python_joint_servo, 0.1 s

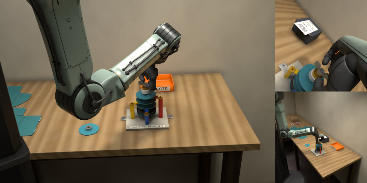R joints -13 -2 109 36 -89 -61, 442 214 990, 1 5 -100, 20 98 5, 22, tips 22 27 129, 22 85 131, 8 53 90, -14 48 80. Torso joints 840. Base. Camera -135 -673 1528, 46 76 -47, 84 -54 -5
arm.servo_j([-0.219, -0.027, 1.903, 0.625, -1.555, -1.060])
arm.gripper.move(0.022)
arm.move_thumb(0.022, 0.027, 0.129)
arm.move_index(0.022, 0.085, 0.131)
arm.move_middle(0.008, 0.053, 0.090)
arm.move_ring(-0.014, 0.048, 0.080)
torso.move(0.840)
base.move(0.000, 0.000, 0.000)

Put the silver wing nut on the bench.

arm.gripper.move(0.017)
arm.move_thumb(0.022, 0.031, 0.129)
arm.move_index(0.023, 0.080, 0.131)
arm.move_middle(0.008, 0.053, 0.091)
